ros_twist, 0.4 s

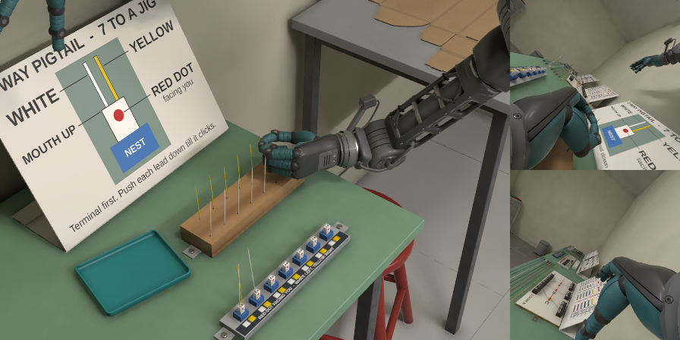R 517 -79 404, 40 7 -91, 90 16 41, 96, tips 15 -12 123, 21 106 124, 4 106 125, -13 107 122. L 161 -33 96, 50 -87 0, -86 -49 -12, 0, tips 17 -41 107, 19 -52 108, 7 -43 74, -10 -40 66. Base. Camera 830 818 941, -47 -61 -64, -79 62 -1

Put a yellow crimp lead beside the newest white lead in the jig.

right_twist: {linear: {x: 0.000, y: 0.000, z: 0.000}, angular: {x: 0.00, y: 0.00, z: 0.00}}
right_gripper: {position: 0.096}
right_thumb: {thumb_x: 0.000, thumb_y: 0.000, thumb_z: 0.000}
right_index: {index_x: 0.000, index_y: 0.000, index_z: 0.000}
right_middle: {middle_x: 0.000, middle_y: 0.000, middle_z: 0.000}
right_ring: {ring_x: 0.000, ring_y: 0.000, ring_z: 0.000}
left_twist: {linear: {x: 0.000, y: 0.000, z: 0.023}, angular: {x: 0.00, y: 0.00, z: 0.00}}
left_gripper: {position: 0.000}
left_thumb: {thumb_x: 0.000, thumb_y: -0.005, thumb_z: -0.002}
left_index: {index_x: 0.000, index_y: 0.005, index_z: -0.002}
left_middle: {middle_x: 0.000, middle_y: 0.000, middle_z: -0.011}
left_ring: {ring_x: 0.000, ring_y: 0.000, ring_z: -0.011}
cmd_vel: {linear: {x: 0.000, y: 0.000}, angular: {z: 0.000}}
